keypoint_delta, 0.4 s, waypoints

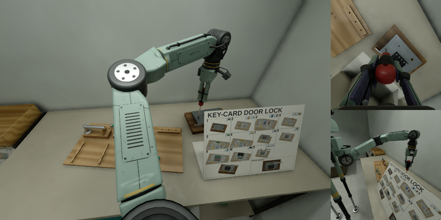R 190 367 520, 0 100 0, 56 0 83, 30. Base. Camera 1354, 0 66 75, 100 0 0

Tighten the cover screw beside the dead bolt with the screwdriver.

R502504501530499501470500499 B500500500
